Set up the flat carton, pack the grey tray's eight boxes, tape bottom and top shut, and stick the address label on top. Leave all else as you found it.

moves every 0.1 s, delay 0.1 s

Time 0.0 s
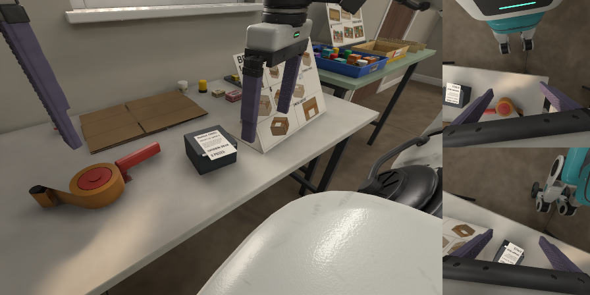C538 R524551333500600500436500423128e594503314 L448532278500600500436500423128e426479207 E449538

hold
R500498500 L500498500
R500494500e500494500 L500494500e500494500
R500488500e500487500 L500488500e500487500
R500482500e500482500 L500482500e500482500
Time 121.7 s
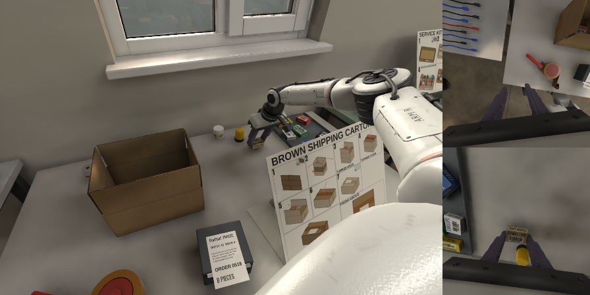C540 R537633414486594531409501459054e574540330 L396561244500600500578500562049e379520176 E462540

hold
R498495498
R494489496500501500500
R489481492499504500500
R483473487499508500500
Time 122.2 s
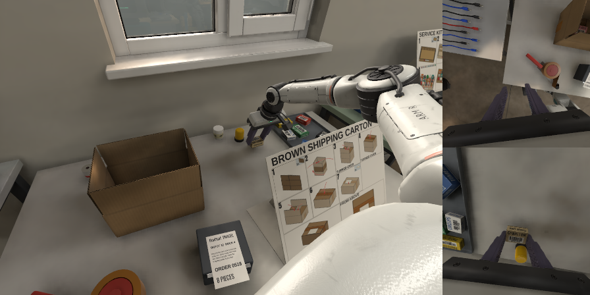C540 R535629413487594532408500462054e576537330 L396561244500600500578500562049e379520176 E462540

R477467482500515500500
R473464477500521500500
R468463473499525500500
R464463471499528500500
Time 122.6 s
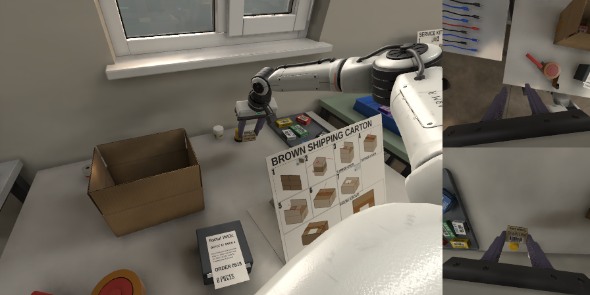C540 R523613403497594534401500490054e576527329 L396561244500600500578500562049e379520176 E462540

R462463469499529500500
R460464467499530500500
R459467466499530500500
R458469465499529500500e453480502
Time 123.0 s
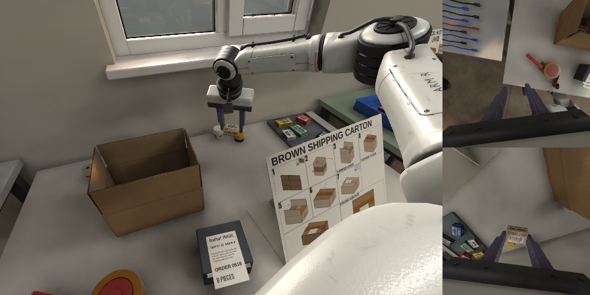C540 R504596387513594531408500539054e562519331 L396561244500600500578500562049e379520176 E462540

R457471464500529500500e450480498
R456473463500530500500
R455477462499530500500
R455481462499529500500
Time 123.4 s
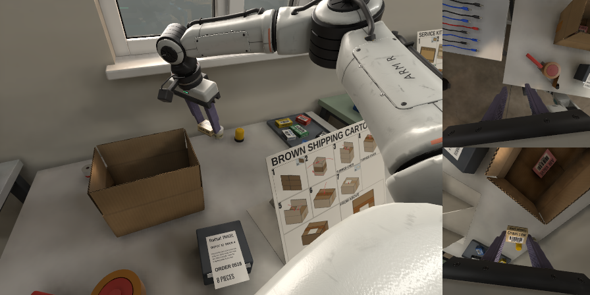C540 R487585373525594523430501572054e539512329 L396561244500600500578500562049e379520176 E462540

R456490462500527500500e446498485
R459498465501525500500e449500482
R469504474500519500500e462504485
R480506484500512501500
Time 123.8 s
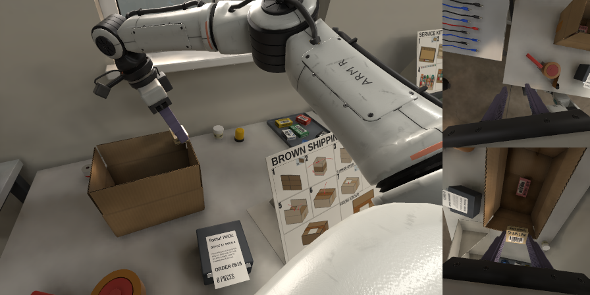C540 R469584358532594512463501593054e518513323 L396561244500600500578500562049e380520176 E462540

R491504493500506501500
hold
hold
R500511500
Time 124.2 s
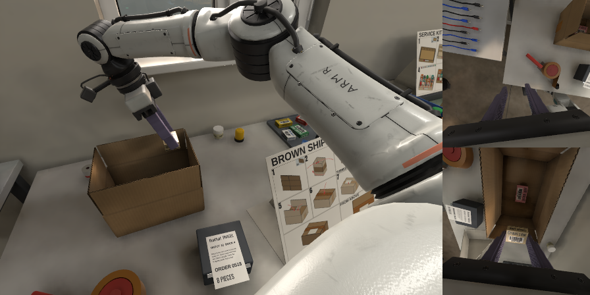C540 R467585357532594511466501594054e515514322 L396561244500600500578500562049e379520176 E462540

R500524500
R500541500
R500554500
R500560499e496529503
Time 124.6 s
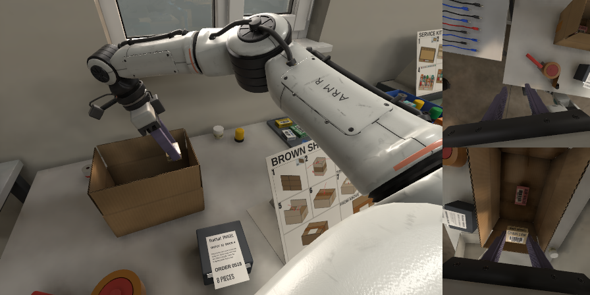C540 R467605356532594511466501594054e514523324 L396561244500600500578500562049e379520176 E462540

R500560499e493528500
R500558499
R500554499501501501500
R500543500
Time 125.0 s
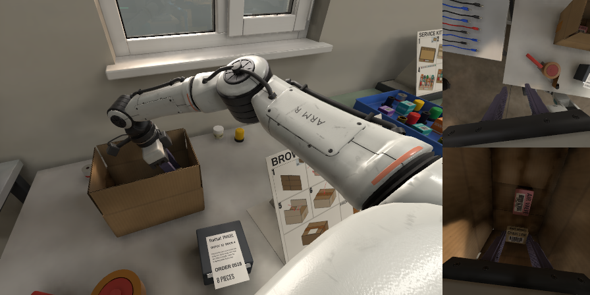C540 R467627356532594511467501594054e511537323 L396561244500600500578500562049e379520176 E462540

R500530500
R499518500
R500510500500499500513
hold
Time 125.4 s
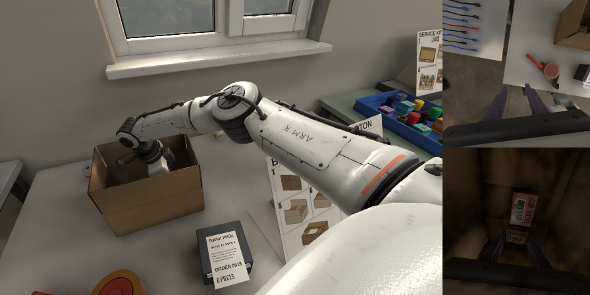C540 R467637356532594511466500594054e509543321 L396561244500600500578500562049e379520176 E462540

R500501500500500500500
hold
hold
hold
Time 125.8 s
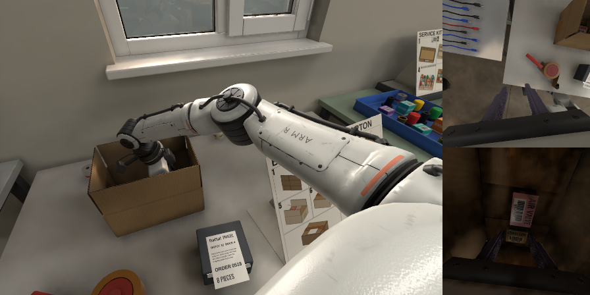C540 R467637356532594511466500594067e509543321 L396561244500600500578500562049e379520176 E462540

R500499500
R500495500
R500489500
R500478500e502482503
R500468500 Le499503500
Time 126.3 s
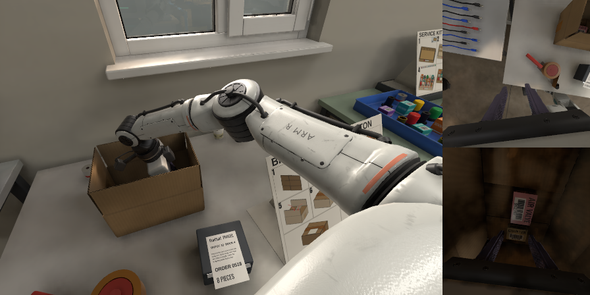C541 R467632356532594511466500594067e510540322 L396561244500600500578500562049e379520176 E462540

R500458500
R500452500499498500496
R499449501499491502500
R499452500498482503490e520467506
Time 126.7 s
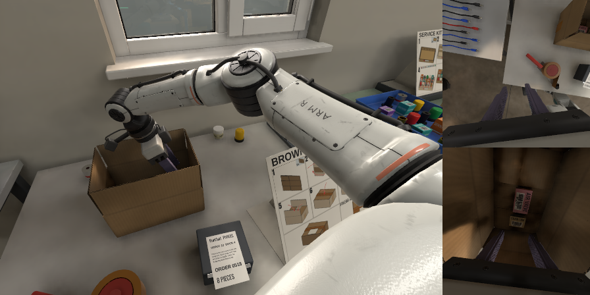C540 R467612356530595513461500592067e516527325 L396561244500600500578500562049e379521176 E462540

R498457501496474504500e524469505
R498462501495469505485e527475506
R498465501494467505500e528479505
R498465500494466504494e526485504
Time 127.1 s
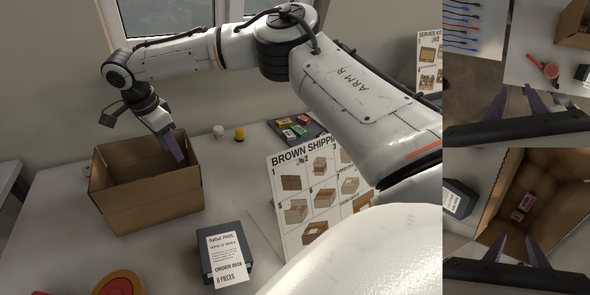C540 R466592357514598517420501560046e527515327 L396561244500600500578500562049e379521176 E462540

R500466500493466504500e525489504
R504469502493466503500
R511479504492466502500
R517490505492466501500
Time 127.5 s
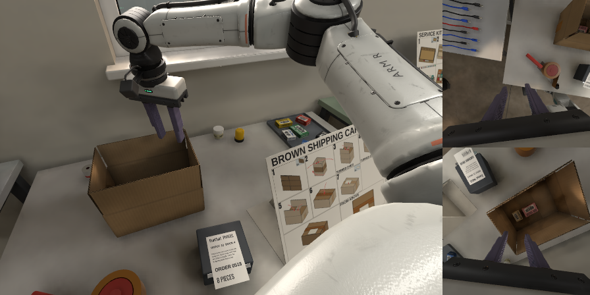C540 R469580358502600510401500512046e539512329 L396561244500600500578500562049e379521176 E462540

R522503506492466500500
R525511506493468499500e520510505
R520513506495475499500e514508503
R513510504497484499500e507505502
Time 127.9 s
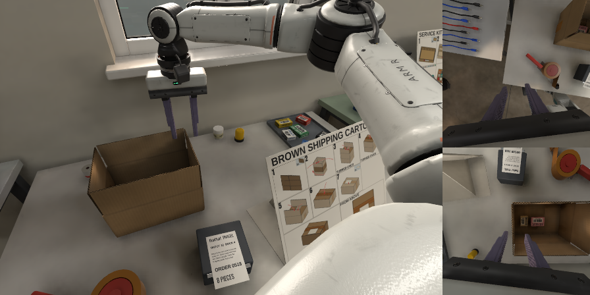C540 R477584360500600502404500473046e547515331 L396560244500600500578500562049e379521176 E462540

R507506502498492499500e503503501
hold
hold
hold
R499507500
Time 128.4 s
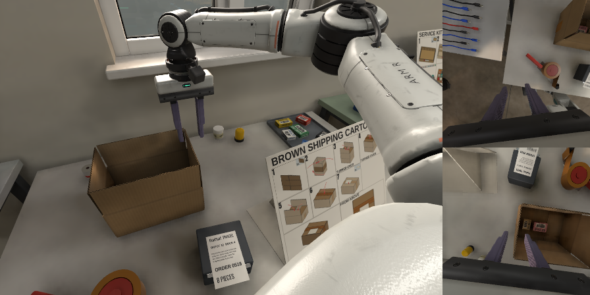C540 R479585360500600500406500466046e548516331 L396561244500600500578500562049e379521176 E462540

R500517500
R500530500
R500540500
R500545500
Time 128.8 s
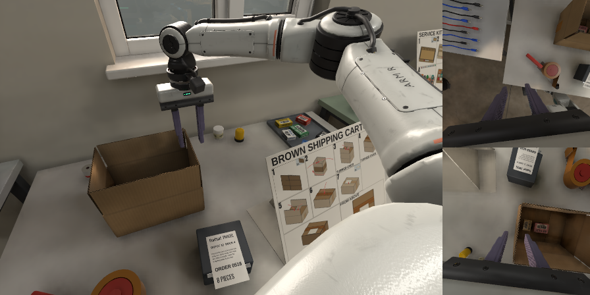C540 R479595360501600500406501466046e548522333 L396561244500600500578500562049e379521176 E462540

R500545500e496518503
R500540500e495514502
R500532500
R500521500
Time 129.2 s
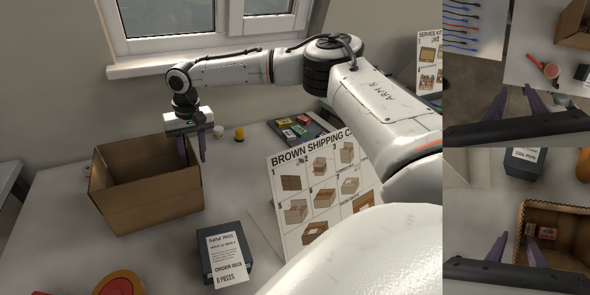C540 R479614360501600500406501466046e546529333 L396561244500600500578500562049e379521176 E462540

R500512500
R500505500
hold
R500500500
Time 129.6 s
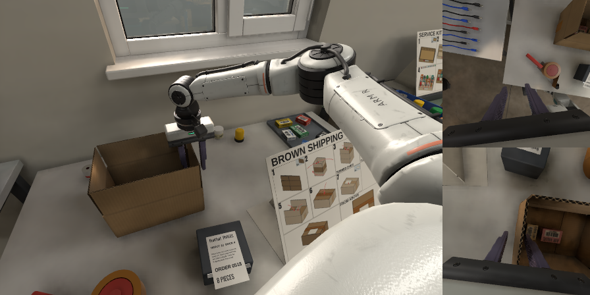C540 R479618360501600500406500466046e546531334 L396561244500600500578500562049e379521176 E462540

R500500500500500500460
R500500500500500500460
R500500500500500500460
hold
R500500500500500500477
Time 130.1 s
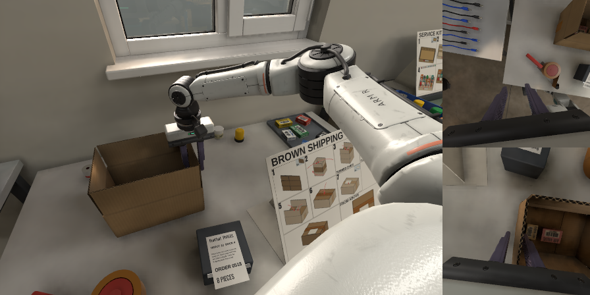C540 R479618360501600500406501466003e546531334 L396561244500600500578500562049e379521176 E462540

hold
R502500501
R506500503
R512500505
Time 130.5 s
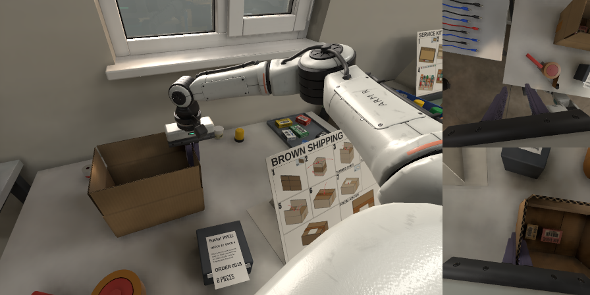C540 R480618360500600500406500466003e547531334 L396561244500600500578500562049e379521176 E462540

R519499508
R527499512
R533499514
R537499516e527498498
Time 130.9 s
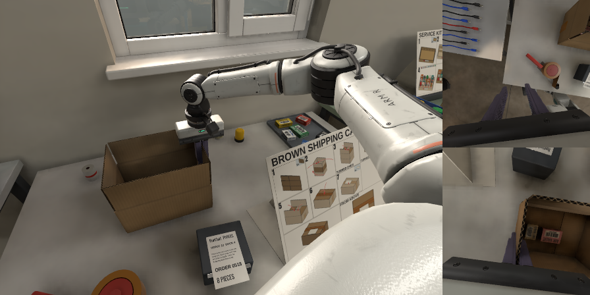C540 R489618364500600500406500466003e556531334 L396561244500600500578500562049e379521176 E462540

R539499517e526496497
R540499517
R540500516
R541499517
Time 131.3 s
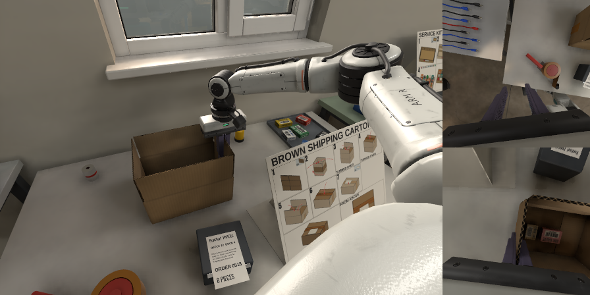C540 R509618373500600500406500466003e569531332 L396561244500600500578500562049e379521176 E462540

R541499517
R540500517
R540500517
R541500518
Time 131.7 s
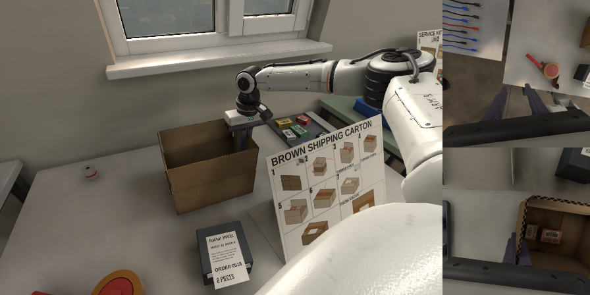C540 R527618380500600500406500466003e578532329 L396561244500600500578500562049e379521176 E462540

R541500518e515499493
R541499517500500499500
R540499517
R540500517
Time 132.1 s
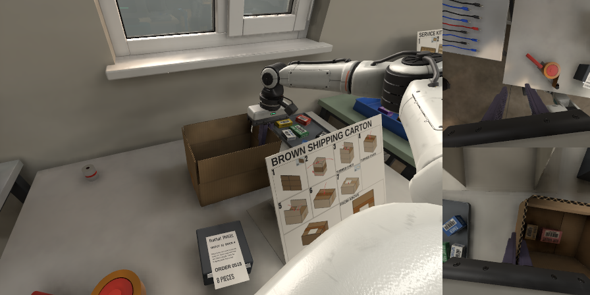C540 R545618388500600499406500466003e584533326 L396561244500600500578500562049e379521176 E462540

R541500517
R539500516
R536499515
R531499513
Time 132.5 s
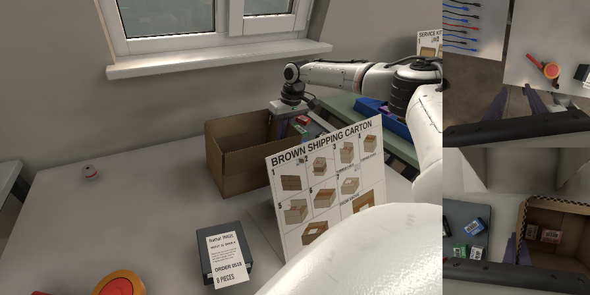C540 R562618395500600499406500466003e586535326 L396561244500600500578500562049e379521176 E462540

R525499511
R518500508
R512500505
R507500503500500500532
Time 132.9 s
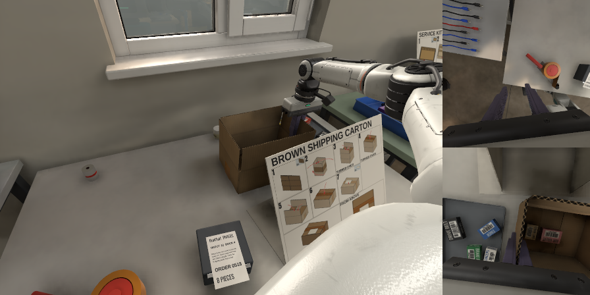C540 R571618398500600500406500466003e585536326 L396561244500600500578500562049e379521176 E462540

hold
R500499500
hold
hold
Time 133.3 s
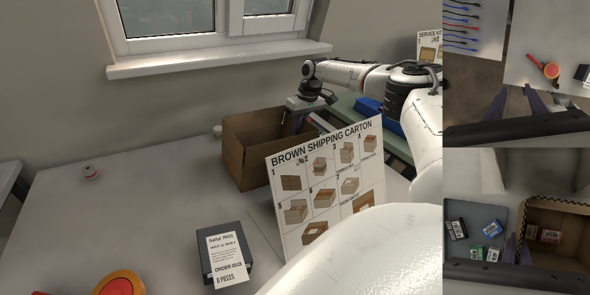C540 R571618399500600500406500466028e585536326 L396561244500600500578500562049e379521176 E462540

hold
hold
hold
R500490500e501492499 Le500500499
R500477500
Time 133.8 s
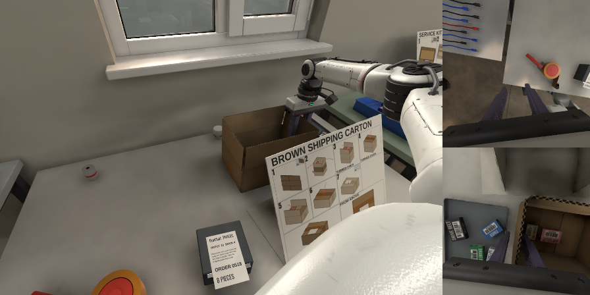C540 R571616398500600500406500466035e585535326 L396561244500600500578500562049e379521176 E462540

R500461500
R500449500
R500443498
R498442495500500499509
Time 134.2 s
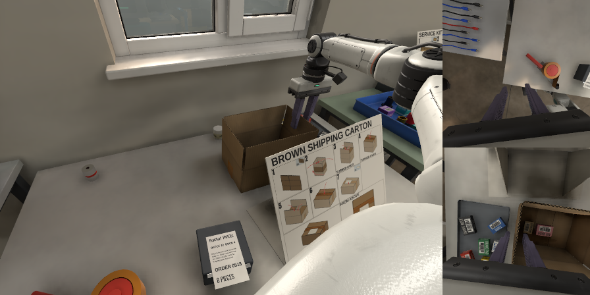C540 R571592398500600500406500466035e587528325 L396561244500600500578500562049e379520176 E462540

R494444489
R489448482499501500517e507482493
R479458473499503500500
R468469465499504500509
